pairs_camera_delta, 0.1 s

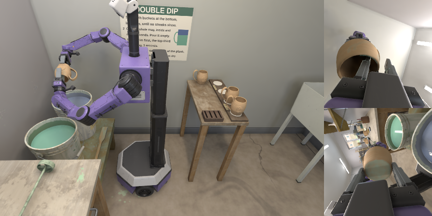R -720 -303 1324, 18 81 -56, -11 59 80, 79. L -698 -249 1232, -14 -95 28, 17 -30 -94, 44. Base. Camera 1629, 5 -80 -60

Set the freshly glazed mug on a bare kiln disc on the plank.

R: position x=+1 y=-1 z=-1 rotation rx=-0.5 ry=+0.1 rz=-0.1 grip=-10 | L: position x=+1 y=-1 z=+1 rotation rx=+0.2 ry=-0.1 rz=+0.1 | base forward=+0 left=+0 turn_left=+0.0
